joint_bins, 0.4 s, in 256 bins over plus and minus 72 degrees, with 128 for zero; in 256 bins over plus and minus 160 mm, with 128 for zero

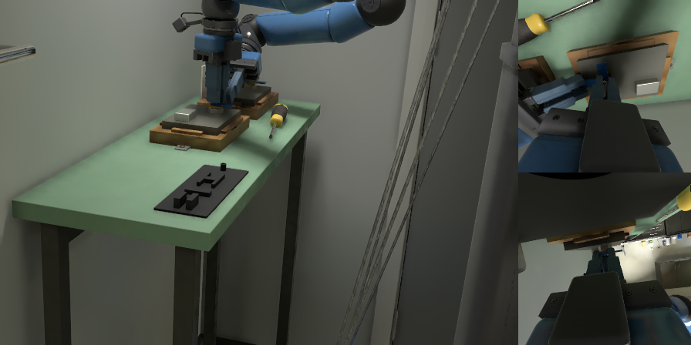R joints 31 5 74 56 -100 71, 438 -215 66, 18 85 -50, -98 20 0, 15. L joints -46 30 59 0 -89 -165, 448 -168 74, 0 0 -100, 52 86 0, 9. Torso joints 820. Base. Camera 275 1188 376, 5 -95 -32, -99 -8 6

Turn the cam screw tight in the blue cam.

128 128 128 128 128 128 27 128 128 129 128 128 134 65 128 128 128 128
